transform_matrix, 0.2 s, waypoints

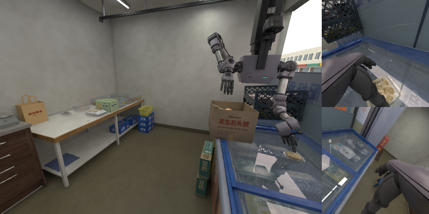R 516 -282 505, 0 0 -100, 100 0 0, 96, tips 15 -12 123, 26 105 124, 5 106 125, -16 106 122, -40 102 103. L 379 251 80, 18 39 -90, 91 -42 0, 96, tips 15 12 123, 26 -105 124, 5 -106 125, -16 -106 122, -40 -102 103. Base. Camera 1562 -425 651, -91 -33 -27, -34 94 1
right matrix: 0.000 1.000 0.000 0.516 1.000 0.000 0.000 -0.282 0.000 0.000 -1.000 0.505; gripper: 0.096; thumb: 0.015 -0.012 0.123; index: 0.026 0.105 0.124; middle: 0.005 0.106 0.125; ring: -0.016 0.106 0.122; little: -0.040 0.102 0.103
left matrix: 0.381 0.906 0.185 0.379 0.815 -0.423 0.395 0.251 0.436 0.000 -0.900 0.080; gripper: 0.096; thumb: 0.015 0.012 0.123; index: 0.026 -0.105 0.124; middle: 0.005 -0.106 0.125; ring: -0.016 -0.106 0.122; little: -0.040 -0.102 0.103
base: 0.000 0.000 0.000

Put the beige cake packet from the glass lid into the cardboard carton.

left matrix: 0.385 0.904 0.186 0.379 0.814 -0.428 0.394 0.248 0.436 0.000 -0.900 0.073
